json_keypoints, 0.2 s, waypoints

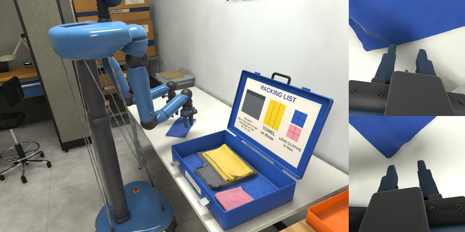R 418 -170 85, 3 0 -100, 99 11 3, 37. L 440 33 86, 3 1 -100, -99 -11 -3, 37. Base. Camera -447 -1327 850, 49 76 -43, 82 -57 -7
{"right": {"points": [414.4, -169.9, 205.0, 389.9, -172.7, 84.2, 446.1, -166.7, 85.9]}, "left": {"points": [436.8, 31.8, 206.1, 411.9, 29.7, 85.3, 468.3, 35.9, 87.0]}, "base": [0.0, 0.0, 0.000]}

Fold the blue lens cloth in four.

{"right": {"points": [410.6, -170.4, 204.7, 386.6, -176.0, 83.9, 441.7, -163.6, 85.6]}, "left": {"points": [411.0, 21.5, 204.8, 386.6, 15.6, 84.1, 441.9, 28.1, 85.6]}, "base": [0.0, 0.1, 0.000]}
